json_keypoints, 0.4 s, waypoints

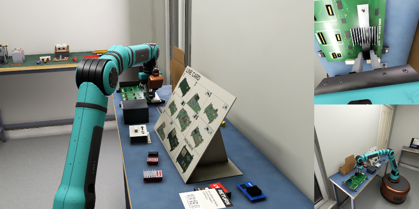R 258 828 907, -1 0 -100, 92 40 -1, 21. Base. Camera 399 -696 1422, -7 94 -35, 100 6 -2
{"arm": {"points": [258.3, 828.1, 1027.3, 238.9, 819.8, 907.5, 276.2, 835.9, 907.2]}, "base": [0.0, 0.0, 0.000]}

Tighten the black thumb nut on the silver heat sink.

{"arm": {"points": [257.9, 827.4, 1027.7, 234.0, 813.3, 907.7, 281.8, 841.7, 907.7]}, "base": [0.3, -0.8, 0.000]}
